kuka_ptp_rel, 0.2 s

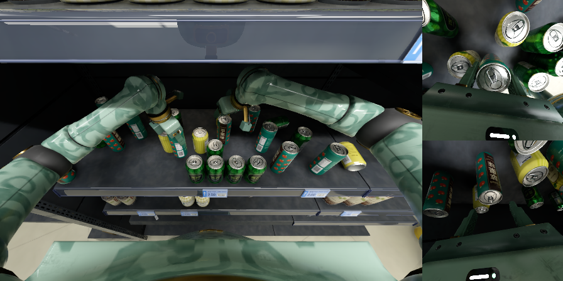R joints 76 30 -76 106 80 -91 77, 516 -56 181, 52 25 -82, -42 91 1, 71. L joints 56 33 -54 110 108 -125 57, 436 129 131, 15 -16 -98, -75 -66 0, 57. Torso joints 691. Base. Head 0 50. Camera 89 0 525, 64 0 -77, 0 -100 0

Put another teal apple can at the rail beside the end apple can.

R: PTP_REL {A1 0.03, A2 -0.06, A3 0.00, A4 -0.09, A5 0.03, A6 -0.01, A7 -0.03}
L: PTP_REL {A1 0.14, A2 5.00, A3 -1.48, A4 5.57, A5 0.23, A6 0.92, A7 11.73}
L: GRIP(47.1)
